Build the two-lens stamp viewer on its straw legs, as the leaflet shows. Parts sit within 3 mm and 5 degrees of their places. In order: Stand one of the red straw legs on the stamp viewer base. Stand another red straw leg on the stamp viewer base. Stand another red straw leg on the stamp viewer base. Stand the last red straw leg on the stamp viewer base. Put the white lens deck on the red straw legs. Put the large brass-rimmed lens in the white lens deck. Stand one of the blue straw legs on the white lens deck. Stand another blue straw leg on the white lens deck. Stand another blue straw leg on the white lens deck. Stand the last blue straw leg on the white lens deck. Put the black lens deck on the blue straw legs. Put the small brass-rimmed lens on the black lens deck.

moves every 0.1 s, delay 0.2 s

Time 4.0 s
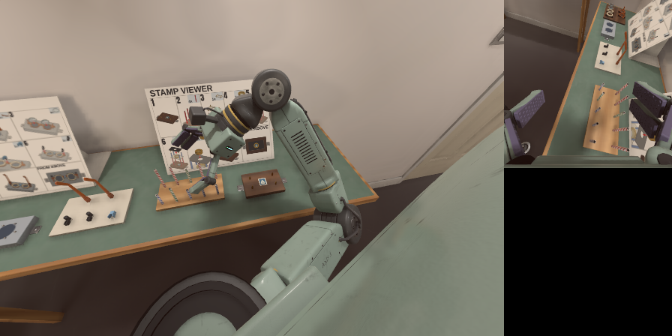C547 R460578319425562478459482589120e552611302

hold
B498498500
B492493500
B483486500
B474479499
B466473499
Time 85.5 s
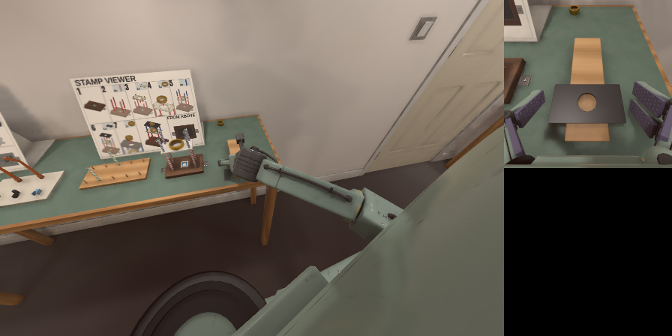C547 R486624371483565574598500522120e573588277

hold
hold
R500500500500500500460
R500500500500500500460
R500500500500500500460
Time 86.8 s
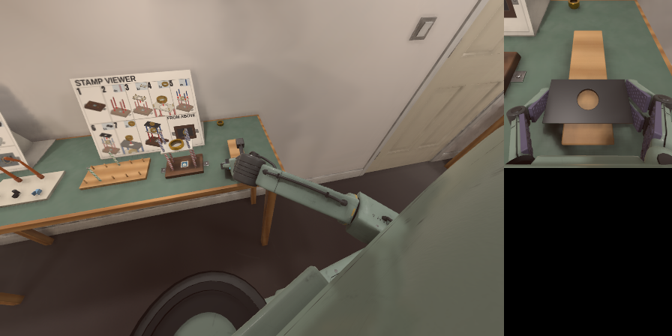C547 R485625371483565574598500522103e573588277

R493454500
R487450500
R480451501
R472456502
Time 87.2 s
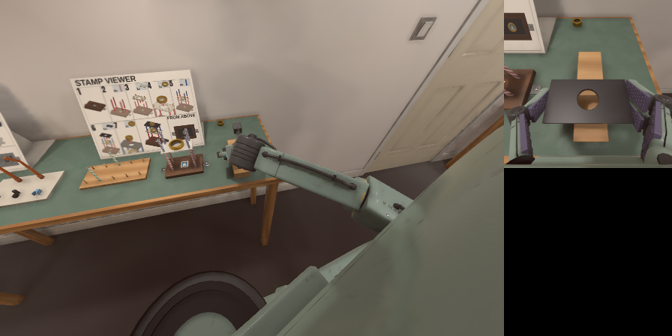C547 R482607371483565574598500522103e571575281

R464462502
R457468502
R451475502
R449483502
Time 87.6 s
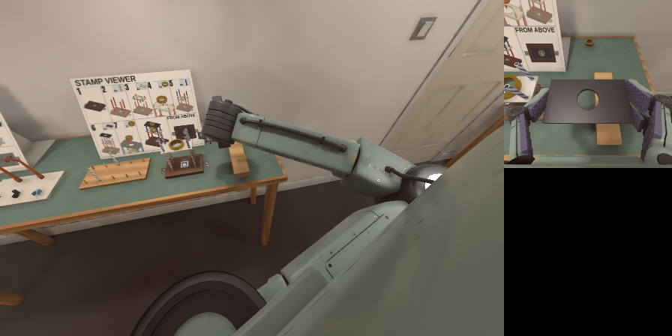C547 R467590371483565574598500522103e562562295

R448490502e459478536
R447496502
R448501502
R456506501
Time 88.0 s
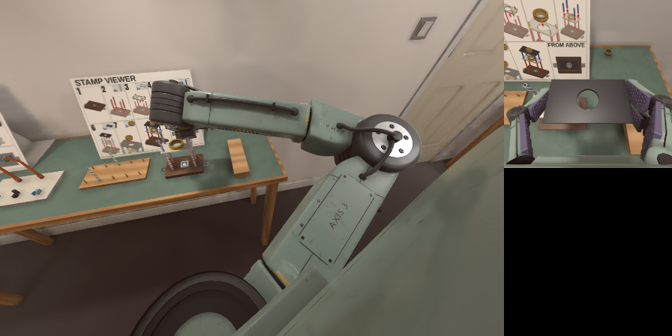C547 R448585372483565574598500522103e549554307

R472511500
R488510500
R496505500
hold
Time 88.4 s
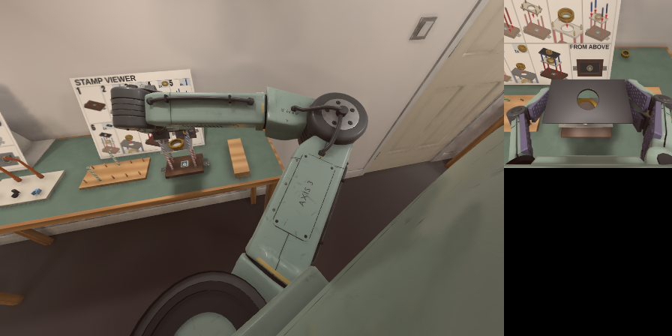C547 R431588373483565574598500522103e532552319

hold
hold
R500505500
R500510499500501500500
R500513499
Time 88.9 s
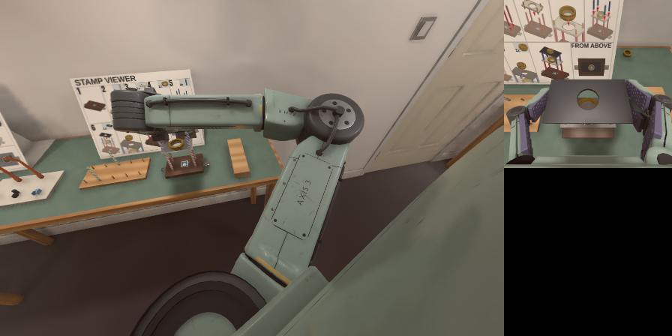C547 R431588373483565574598500522103e532552320

R500512500
R500507500
hold
hold
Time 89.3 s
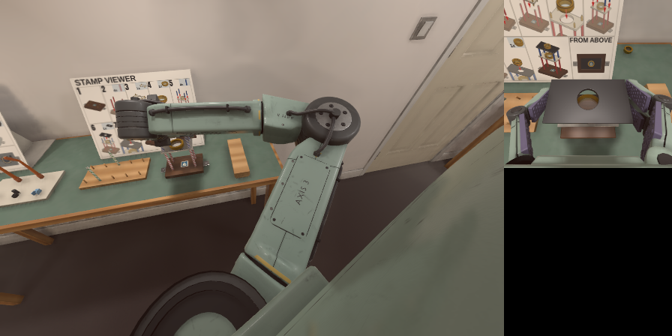C547 R431594372484565574598500521103e531554320

R500501500
R500501500500500500513
hold
hold
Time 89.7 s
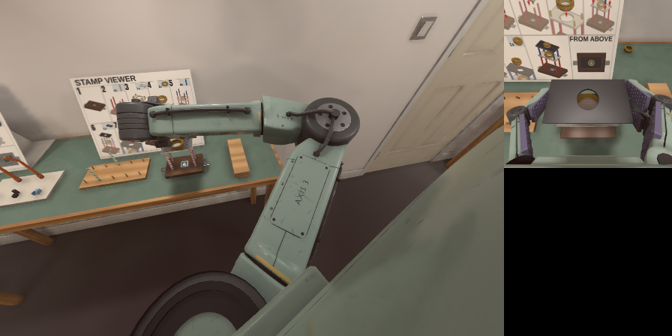C547 R431594372484565574598500521104e531554320

hold
hold
hold
R500498500
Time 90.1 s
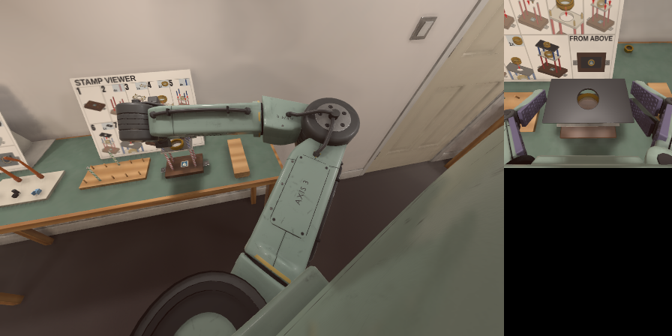C547 R431594372484565574598500521116e531554320

R501489498e502491496
R501479497
R501476496
R501479496e500498499
R500488498e500504502
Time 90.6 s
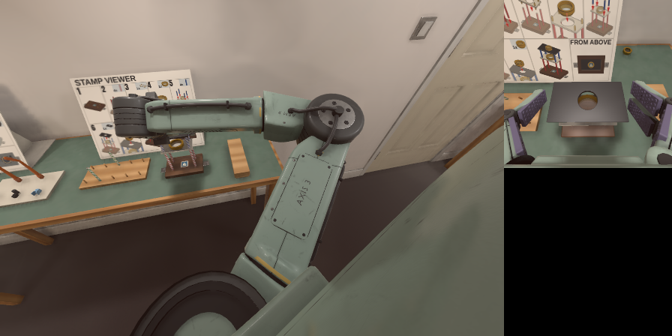C547 R431588371483565574598500521116e532551319

R500496500
hold
R500500500
R500498501500500500460
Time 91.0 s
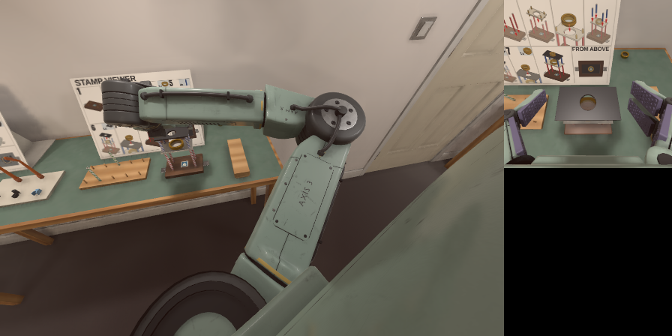C547 R432584371484565574598500521116e532551319

R504492510497500499460
R509485521494500499460
R516484533492500499460
R520489541491500498460
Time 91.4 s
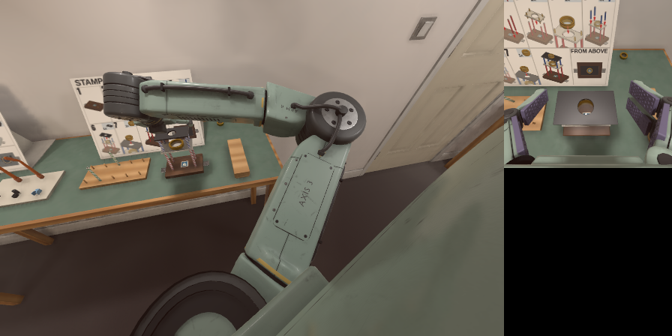C547 R433580375484568571598500521106e532551319

R522494547490500498460
R521498547490500498461e491503506
R521503547491500498500e488503508
R521506546491500497500e484505510
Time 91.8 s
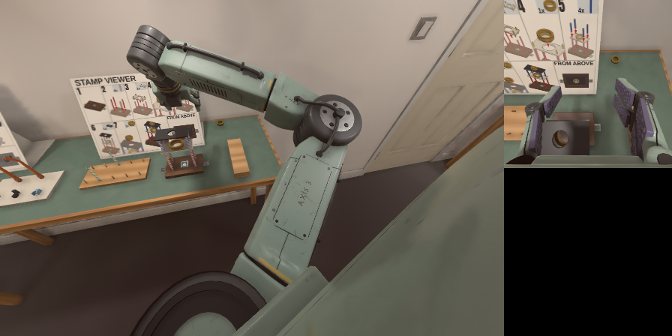C547 R441577392486578562598501521075e531553320

R521512545491500497500e480508513
R520517544491500498500e477510514
R519524542491500498500e474511514
R518530538491500497500
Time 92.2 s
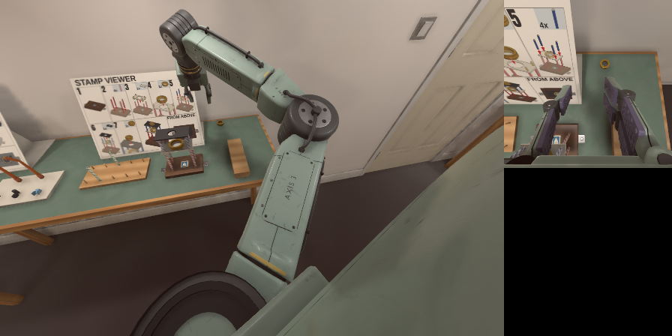C547 R451582414489587547598501522050e521556326

R515536533491500497500
R512542527492501497500
R509547520492501497500
R506548513492500497500
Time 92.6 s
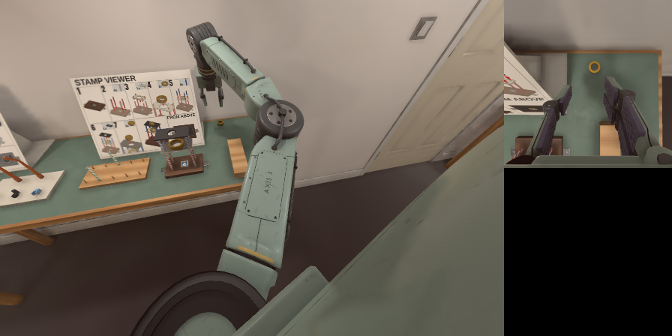C547 R458596429492594534598501522050e507563332

R503541507493500498500
R501531502496500498500
R500516500
R500506500
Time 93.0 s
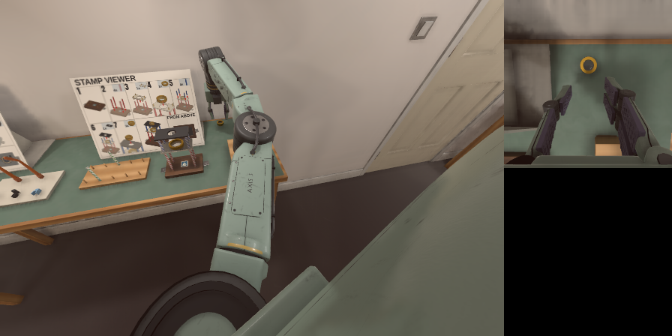C547 R460613432494597524598501522050e498569335

R500500500500501500500e500496500
hold
hold
B501500500
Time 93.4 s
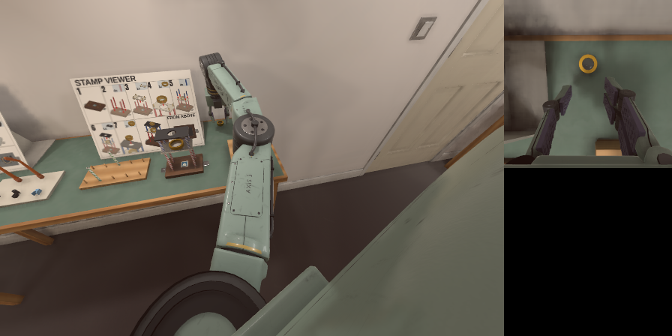C547 R460616432495597524598500521050e498571335

B509496500
B520491500
B528487500
B525488500
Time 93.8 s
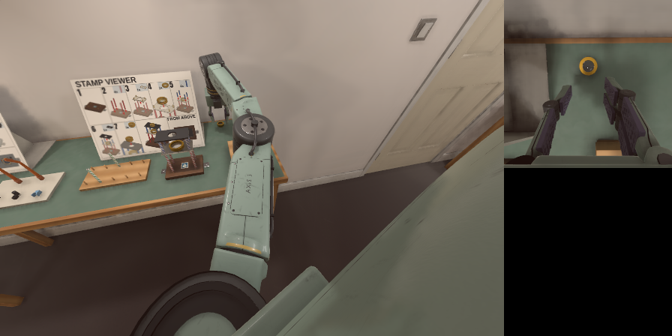C547 R460615432495597524598500521050e498571336

B514493500
hold
hold
hold
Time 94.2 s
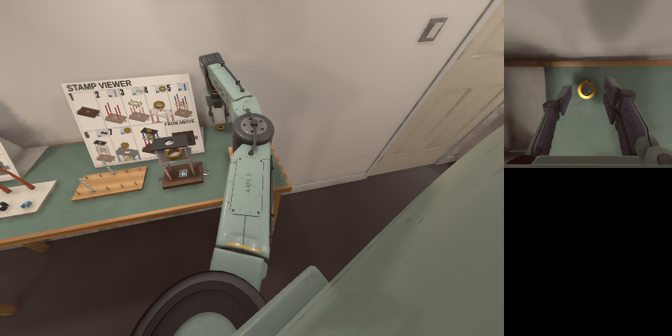C547 R460616432495597524598500521050e498571335

hold
hold
hold
R499511499
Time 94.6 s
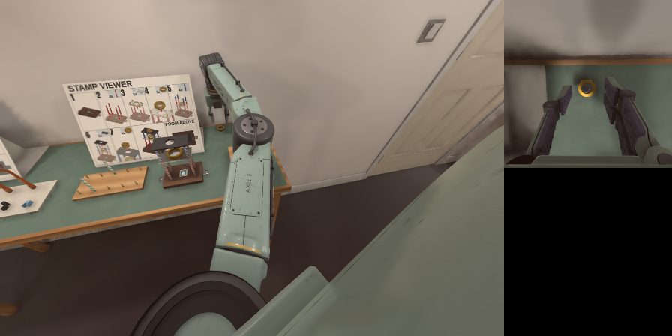C547 R460616432495597524598500521050e498571335

R499522498
R499524499
R499519500
R500511500
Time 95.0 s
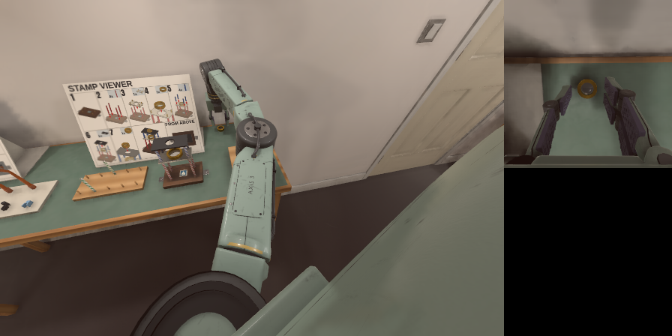C547 R460623432495597524598500521050e500575335

hold
hold
hold
hold
hold
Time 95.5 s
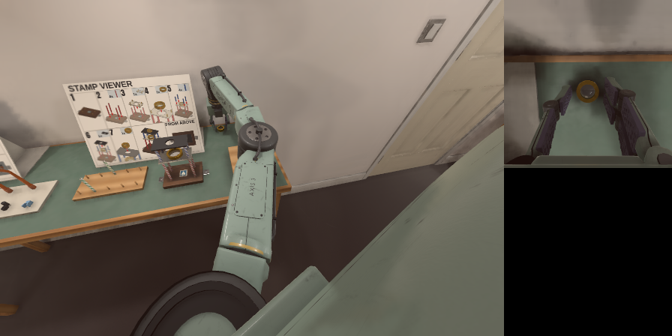C547 R460626432495597524598500521050e500576335

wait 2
R500500499500500500460
R500500499500500500460
R501500500500500500460
R500500500500500500460
R500500500500500500465
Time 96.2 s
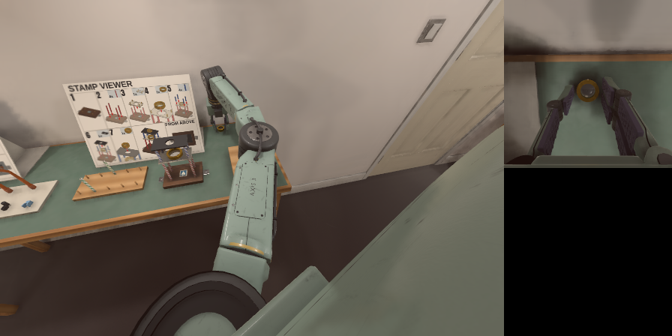C547 R460625431495597524598500521035e501576335

hold
hold
hold
R500492500
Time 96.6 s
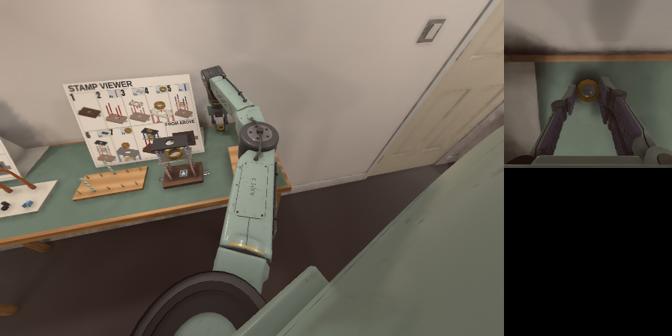C547 R460625431495597524598500521034e501576335

R500477500
R499461497
R498451494e495473497
R495446489e498470495
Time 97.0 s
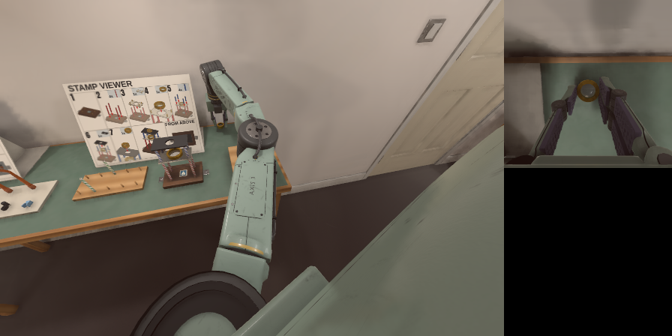C547 R460617431495597524598500521034e500572335

R493447482e503472494
R491449475
R490455468
R486463462
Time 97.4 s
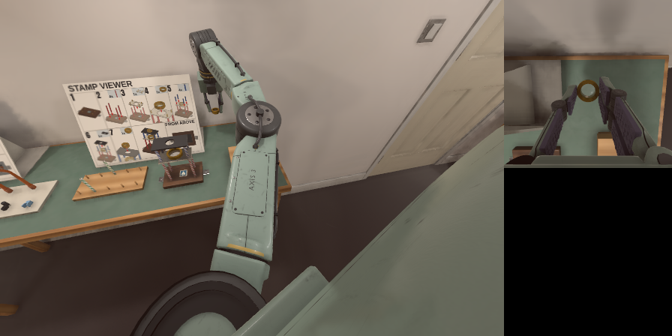C547 R457593424495597525598500521034e502560333

R484468455e521483490
R484476453e520484490
R482482450e519489491
R481488447e517492492
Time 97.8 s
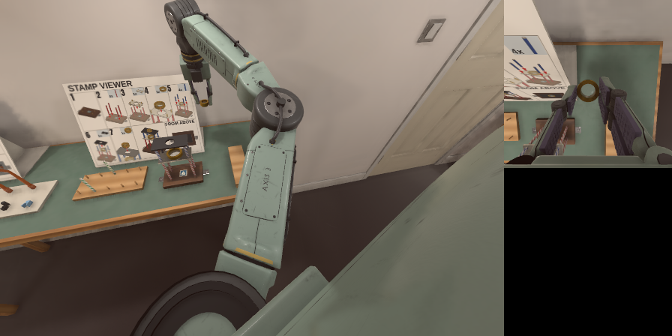C547 R450579405495597525598499521034e511552328

R481493446e515494492
R481498446e512494493
R481502447
R480505446
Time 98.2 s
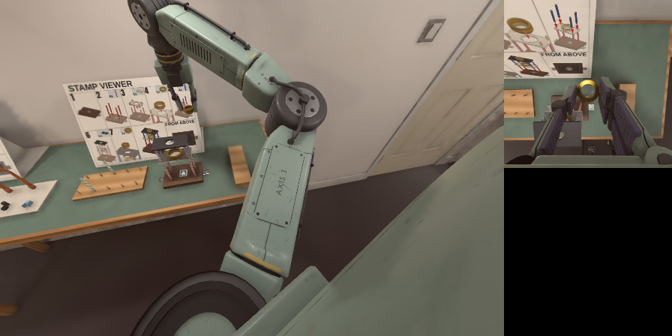C547 R442575382495597525598499521034e518549325

R481509449e504499498
R485512459
R491515474
R495514488
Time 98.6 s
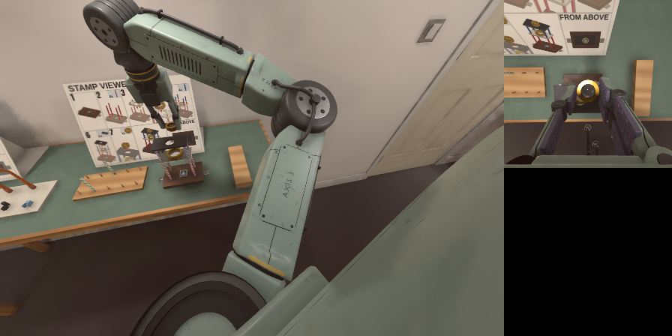C547 R435579361495597525598499521034e520548324

hold
R500501499
hold
hold
